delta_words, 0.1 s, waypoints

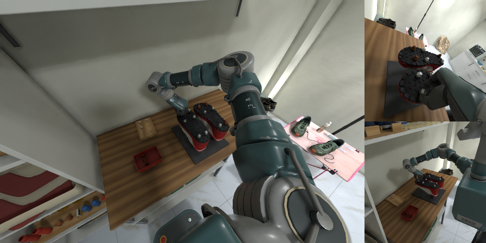R -8 484 476, 1 100 0, 99 -1 -13, 3, tips 14 34 124, 16 60 125, 7 44 67, -10 41 59, -21 40 53. Base. Head -30 49. Camera 678, 0 76 65, 100 0 0

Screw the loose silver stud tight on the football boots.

R left 1 cw 30 close 3t504517494i503484494m500500497r500501499l500501498 B500500500
